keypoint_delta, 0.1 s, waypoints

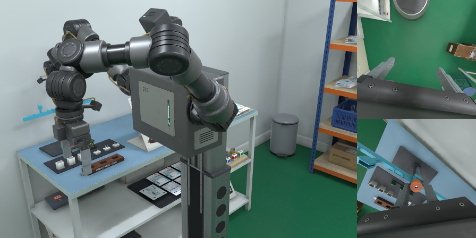R -657 668 1887, 0 100 0, -7 0 100, 35. L -280 471 876, 0 100 0, 64 0 -77, 110. Base. Camera 1703, -1 38 93, 100 2 0

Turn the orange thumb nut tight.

R499500500526501508475501492 L500500501 B501500500
